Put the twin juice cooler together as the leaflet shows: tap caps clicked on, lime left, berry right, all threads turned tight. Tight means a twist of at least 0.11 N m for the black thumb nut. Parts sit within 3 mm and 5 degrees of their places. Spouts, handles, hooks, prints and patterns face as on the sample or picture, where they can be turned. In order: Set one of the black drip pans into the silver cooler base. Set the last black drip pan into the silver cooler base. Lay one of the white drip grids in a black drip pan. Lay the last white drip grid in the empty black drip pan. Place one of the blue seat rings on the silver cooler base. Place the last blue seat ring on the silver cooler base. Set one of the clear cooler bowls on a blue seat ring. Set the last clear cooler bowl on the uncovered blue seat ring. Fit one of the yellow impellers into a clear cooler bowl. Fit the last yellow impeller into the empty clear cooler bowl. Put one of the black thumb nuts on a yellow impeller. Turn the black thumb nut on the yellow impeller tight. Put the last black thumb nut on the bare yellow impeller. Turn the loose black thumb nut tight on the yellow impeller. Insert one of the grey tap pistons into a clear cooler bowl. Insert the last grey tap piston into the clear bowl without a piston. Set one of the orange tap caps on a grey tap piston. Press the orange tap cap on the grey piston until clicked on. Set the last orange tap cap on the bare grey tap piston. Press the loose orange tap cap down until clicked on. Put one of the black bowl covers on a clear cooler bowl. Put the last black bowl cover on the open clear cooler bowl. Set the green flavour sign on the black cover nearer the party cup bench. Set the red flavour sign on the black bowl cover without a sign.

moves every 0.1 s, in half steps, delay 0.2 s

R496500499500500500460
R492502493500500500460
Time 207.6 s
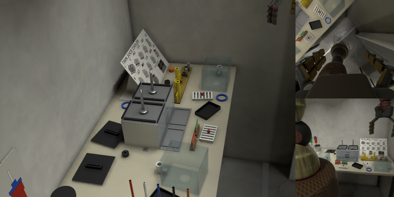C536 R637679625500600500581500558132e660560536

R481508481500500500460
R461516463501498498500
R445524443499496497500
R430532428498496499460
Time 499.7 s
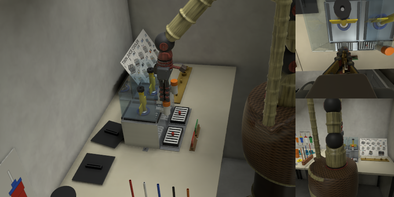C536 R496734563493600502526500597000e578595552

hold
R504500499500500500540
R504492499500500500540
R504482499500500500540
R504468499502500501540
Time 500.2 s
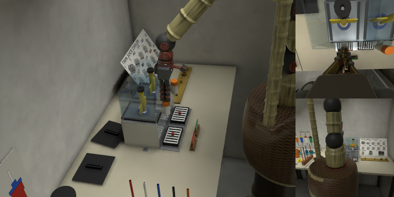C536 R496734563493600502526500597000e578594552

R504460499502500501540
R504464499500500500538
R503476499
R502488501
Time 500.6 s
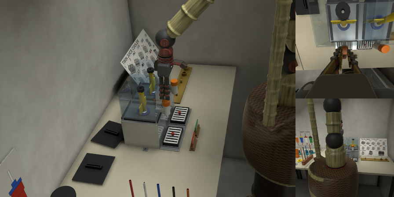C536 R496728563493600503526499597020e582592551

hold
hold
hold
hold
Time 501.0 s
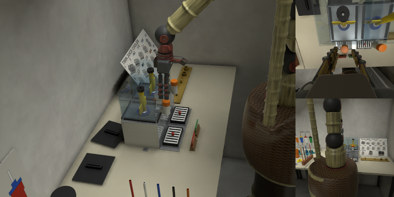C536 R496726563493600502526500597050e583591551

hold
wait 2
R503498499e478486504
hold
Re476484503
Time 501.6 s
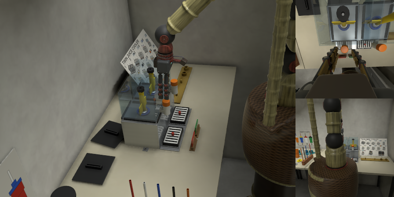C536 R496726563493600502526500597050e583591551

R506502500e474486504
Re474480502
Re472484504
Re472482504
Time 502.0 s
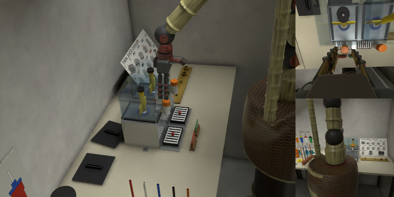C536 R496726563494600502526500597050e579587551

Re469480505
Re467480504
Re467480504
Re467480504
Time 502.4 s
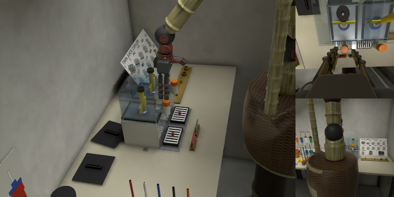C536 R496726563494600502526500597050e574582552

Re467482504
Re467482504
Re467484504
Re470486503
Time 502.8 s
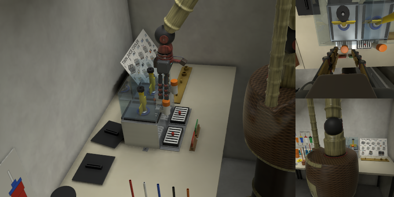C536 R496726563494600502526500597050e569577553

Re472488504
Re472488504
Re474490502
Re476492503
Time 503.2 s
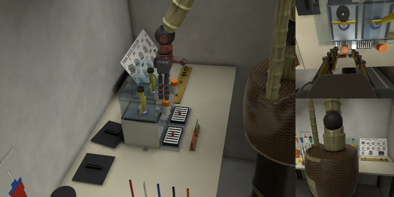C536 R496726563494600502526500597050e563573554

R504496499e478492504
Re482494503
Re485498502
R504494499e487500502
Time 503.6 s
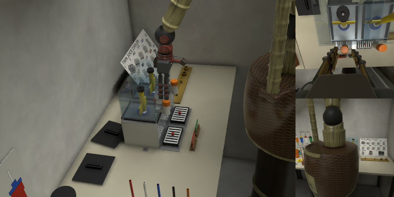C536 R496726563494600502526500597050e559570554

hold
hold
hold
hold
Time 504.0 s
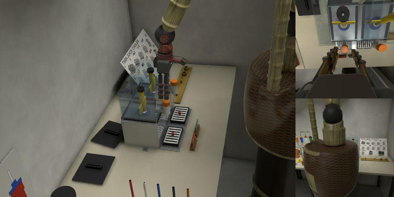C536 R496726563493600502526500597050e558568554

hold
R506496502 B500501500
R510496503 B501503500
R511496504 B501505500
R513496504 B501506500
R517498505 B502507500
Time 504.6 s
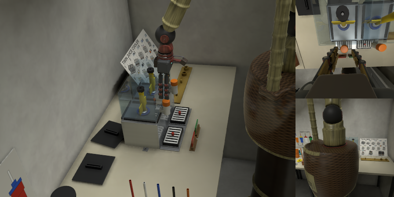C536 R496726563493600502526500597050e558568554

R521496507 B502509500
R524496510 B502511500
R526496510 B502512500
R529496513 B503514501
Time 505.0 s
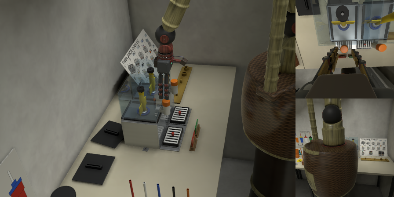C536 R496726563493600502526500597050e556567554

R531496520 B504515501
R533498523 B504515501
R534500525 B503515500
R535500523 B503516499
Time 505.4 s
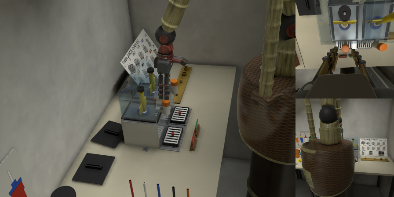C536 R496725561493600503526499597050e554565554

R534500519 B503516499
R531498516 B503515499
R531500516 B502515499
R530500518 B502515500
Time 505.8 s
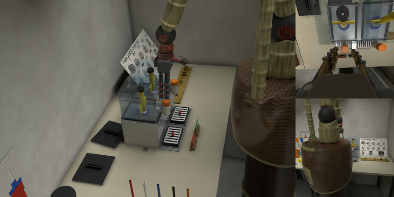C536 R496725563493600502526500597050e551564553

R529500515 B503515500
R527500515 B503514500
R524502516 B503513499
R524500516 B502512499
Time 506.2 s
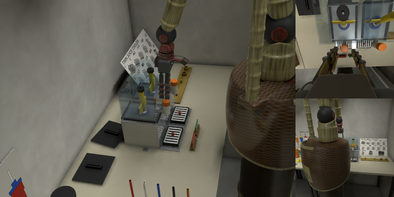C536 R497725563493600502526500597050e548562552

R521500515 B502512500
R520500510 B502510500
R517500507 B501508499
R513500506 B501506499
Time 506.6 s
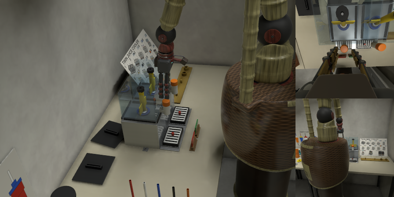C536 R496725563493600502526500597050e546561551

R510498503 B501505499
R506498502 B500503500
R503498499
hold
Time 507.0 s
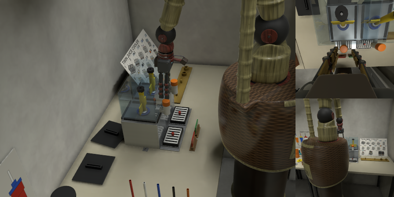C536 R497725564493600502526500596050e544561550

hold
hold
R504498501
hold
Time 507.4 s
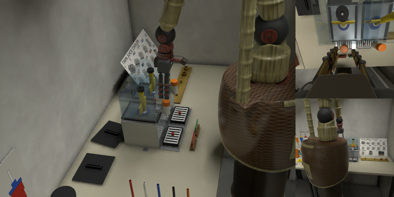C536 R496726563493600502526500597050e543561550

hold
hold
R503498482
R504498461
R502500434
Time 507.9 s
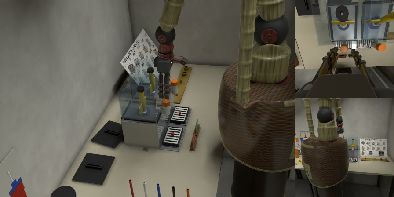C536 R496726563493600502526500596050e543561550

R499504410
R494516393
R485528386499500497500
R474538389
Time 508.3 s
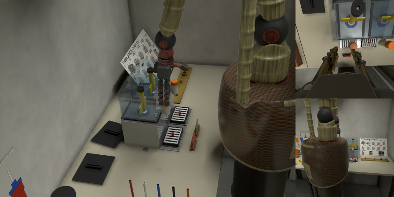C536 R496726550493600503526499596050e542561542

R461546396
R446552410
R435552427496498499500
R421552450
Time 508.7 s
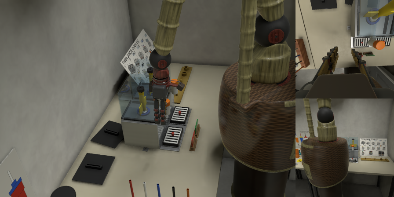C536 R490735526495600503526498596050e533568528

R411552470
R402556484497500501500
R395556494498500499500
R390554503498500499500
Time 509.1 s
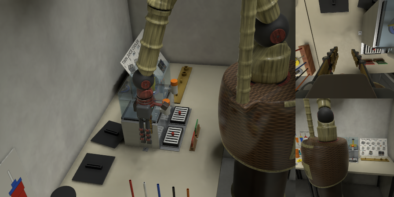C536 R473747514497600502526499597050e519582521

R390552511497500501500
R392550518
R391550520497500501500
R392552518
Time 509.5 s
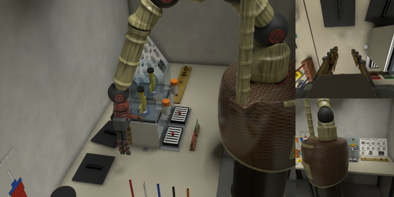C536 R449759514498600501526499597050e505599521

R393554519499500502500
R401552515
R415548509499500502500
R437538506
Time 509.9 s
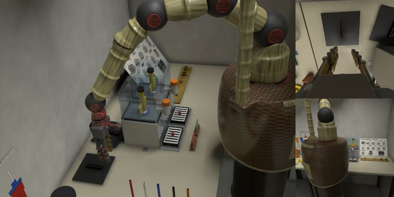C536 R425771518500600500526500597050e494621524

R459526504
R478512504
R491504503
R497500501
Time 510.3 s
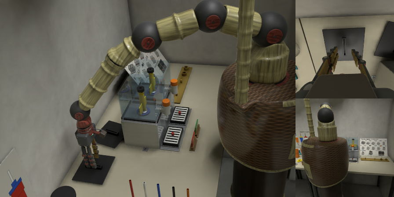C536 R409781519500600500526500597050e489639525

hold
hold
R502496501
hold
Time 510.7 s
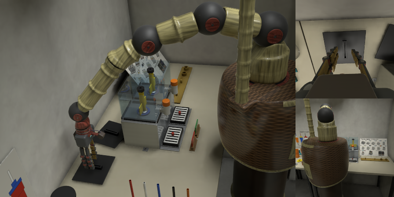C536 R408782519499600500526500597050e488642526

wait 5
R504494499
hold
hold
hold
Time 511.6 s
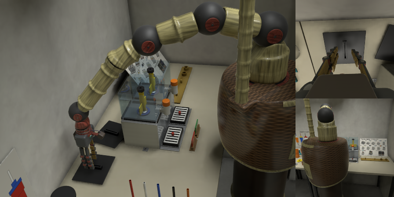C536 R408782519499600500526500597050e488642526

R506510500500498500481
R508526500
R508530500501500498500
R506524500
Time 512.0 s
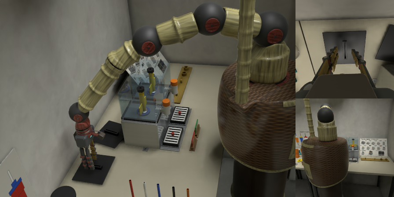C536 R408784519499600500525500597050e488642526

R504512499
hold
hold
R504494499499500502479
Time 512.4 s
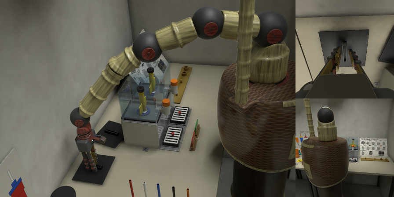C536 R408789519500600501525499597031e488648526

hold
R504496501500500500500
hold
hold
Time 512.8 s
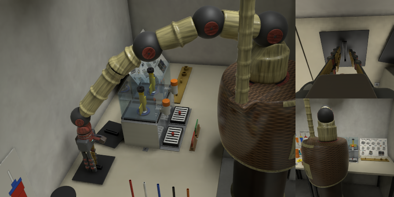C536 R408789519499600500525500597030e488648526

hold
hold
hold
hold
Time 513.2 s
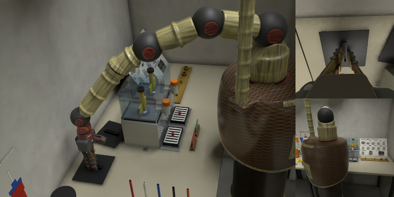C536 R408789520500600500525500597017e488648526

hold
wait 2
R504480501
R505460504500498500500
R508434513500492500500
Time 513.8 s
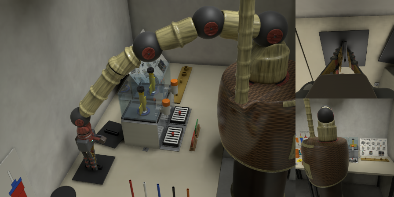C536 R408789519500600500525500597016e488648526

R516416524500486500500
R517398533500482500500
R518386537501480498500
R518380537501478498500
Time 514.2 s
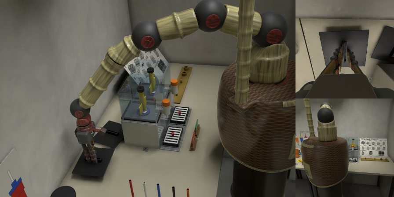C536 R410777522499600500519500598016e489635528

R520380538501478498500
R522380536501478498500
R525380535501478498500
R527380534501478498500
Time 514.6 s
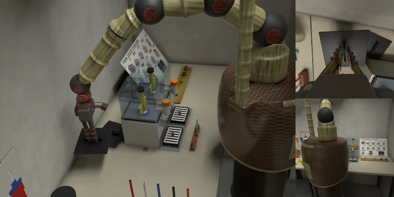C536 R413753530499600500504500600016e494612532

R528380532501478498500
R528384530501478498500
R528392530501478498500
R531408529501476498500
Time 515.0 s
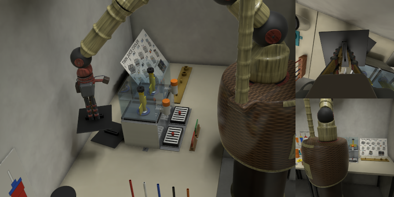C536 R419727538499600500487499599016e504592536

R535428530501474498500
R547454538501466498500
R563474545500458500500
R582488553500448500500
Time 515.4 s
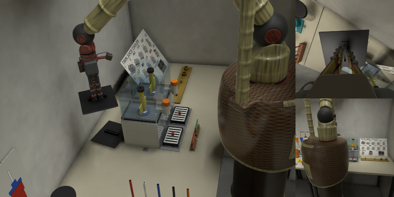C536 R425708544499600500469499595016e513578539

R595492557500440500500
R605496558501436498500
R606496556501436498500
R599502552501440498500
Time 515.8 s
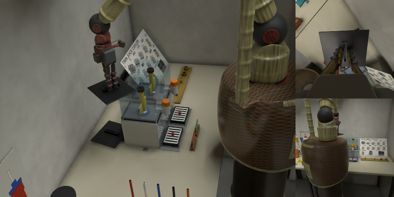C536 R441705556499600500436499577016e524569544

R586510546501446498500
R563514534501460498500
R541514523503474499500
R523508513503484499500
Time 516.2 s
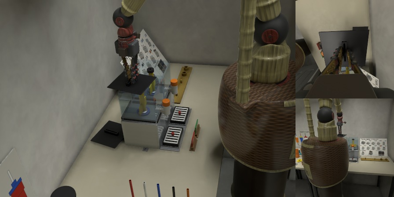C536 R462707567499600499409499541016e535562549

R513504506500492500500
R508500502
hold
hold
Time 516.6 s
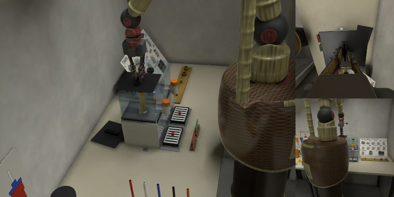C536 R468709571500600500404500527016e537562551

hold
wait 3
R504500501502498501500
R502504501504498501500
R503506499506500502500
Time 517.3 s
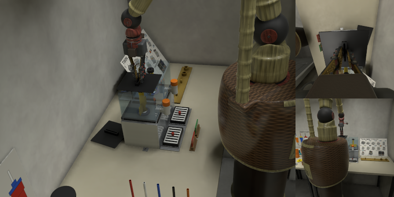C536 R468710571500600500404500528016e537562551

R503504499
R504502499501500503500
R504502499
R504502499
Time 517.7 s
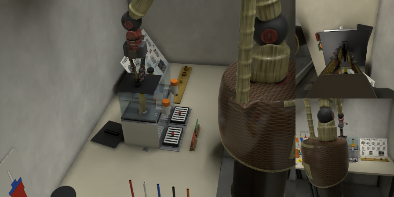C536 R468711571499600503404498527016e536563551

R505500497
R506500495
R505500497498500499500
R504500499
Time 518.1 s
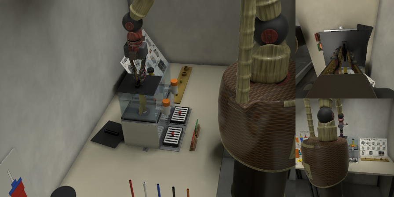C536 R468713571498600503404498527016e536563551

R504500501496500499500
R502500501
R502500501498500499500
R504500501
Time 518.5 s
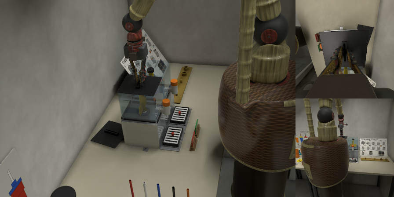C536 R468713571499600502404498527016e535564551

R504502501
hold
hold
hold
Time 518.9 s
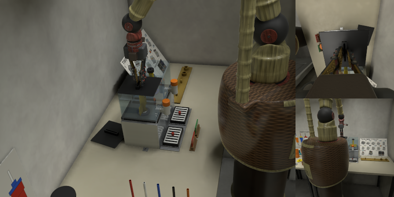C536 R468714571499600500404499527016e535564552

R504496499500500500510
R504496499500500500508
hold
hold
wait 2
